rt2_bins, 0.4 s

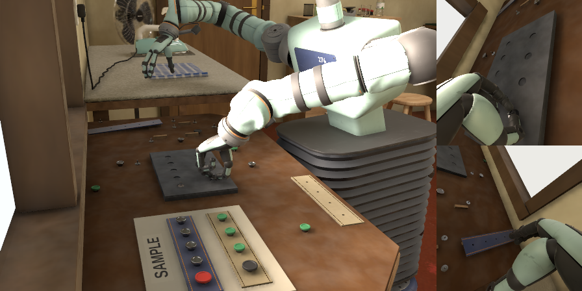R 521 -296 163, 0 0 -100, 91 42 0, 81, tips 13 -10 103, 18 89 104, 3 90 105. L 579 220 26, -1 0 -100, -61 79 0, 3, tips 15 -27 91, 15 -48 92, 6 -38 54. Base. Camera 926 990 406, -40 -85 -34, -91 42 0

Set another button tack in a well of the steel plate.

0 128 128 128 128 128 128 0 128 128 128 128 128 128 128 128 128 128 128 126 128 128 128 255 128 128 128 128 128 128 128 128 128 128 128 128
